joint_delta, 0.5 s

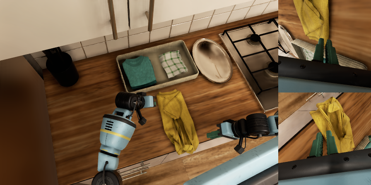R joints 152 48 -112 124 -69 47 88, 449 -94 1008, 17 54 -82, 27 78 57, 10. L joints 123 26 -84 61 -64 73 14, 670 103 996, 10 -59 -80, 34 78 -53, 6. Torso joints 368. Base. Camera 325 279 1944, 40 -13 -91, -29 -96 1

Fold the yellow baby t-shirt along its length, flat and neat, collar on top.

L505528517573491545348503 B500500500
